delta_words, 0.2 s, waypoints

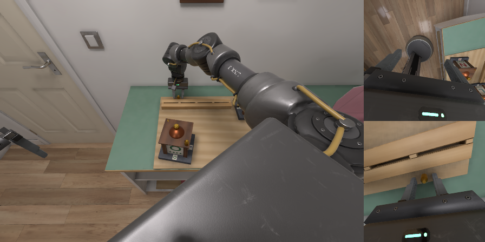R -22 625 655, 0 100 -1, -100 0 0, 40. L -341 298 80, 0 100 -1, 45 0 89, 110. Base. Head -36 53. Camera 659, 0 80 60, 100 0 0

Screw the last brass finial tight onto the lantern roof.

R down 5 tipaway 0 close 30 L right 0 B500500500
